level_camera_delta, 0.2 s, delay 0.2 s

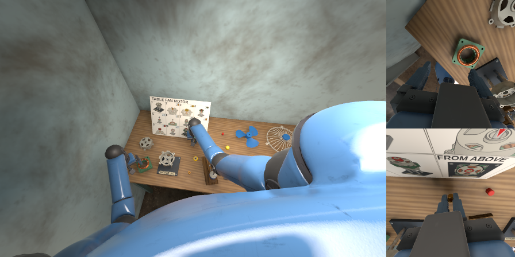R 6 911 467, -1 100 0, 100 1 8, 15. L -364 834 254, 0 100 0, 83 0 56, 94. Base. Camera 1757, 0 84 54, 100 0 0

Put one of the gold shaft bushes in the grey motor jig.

R440439447500480499486 L500500500 B500500500
